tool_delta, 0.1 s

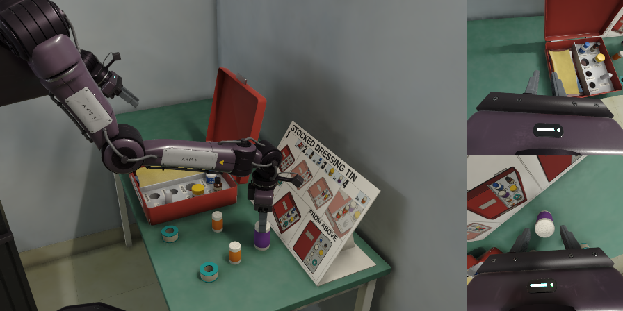R 81 771 950, 0 100 0, -11 0 -99, 62. L -349 605 1403, 69 71 12, 18 0 -98, 24. Base. Camera 868, 0 51 86, 100 0 0

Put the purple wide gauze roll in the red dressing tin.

R500500520500500500500 L500500500 B500500500
